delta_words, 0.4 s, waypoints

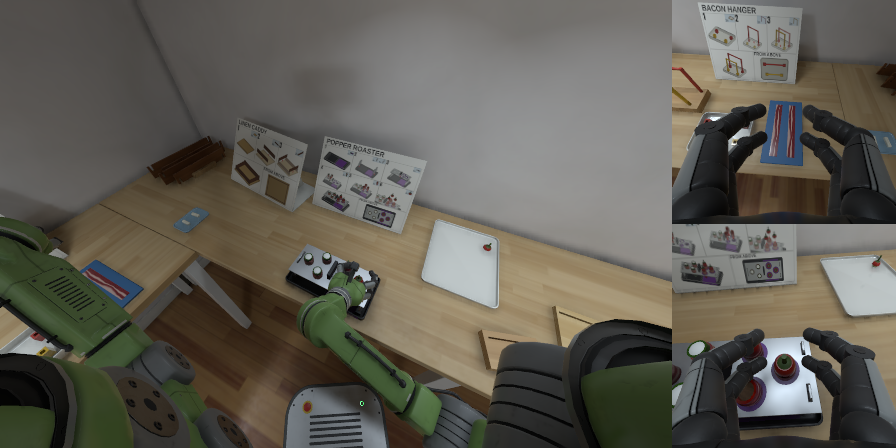R 72 609 321, 41 57 71, 87 0 -50, 42, tips 19 -29 146, 18 29 147, -18 29 147, -18 -29 146. L -699 425 269, -76 58 31, 38 0 93, 40, tips 18 28 147, 18 -28 147, -18 -28 147, -18 28 147. Base. Camera 738, 0 76 65, 100 0 0

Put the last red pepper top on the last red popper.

R right 58 up 18 away 19 cw 5 open 1t500500500i500500500m500499499r500500500 L right 0 open 1t500501500i500500500m500500500r500500500 B500500500
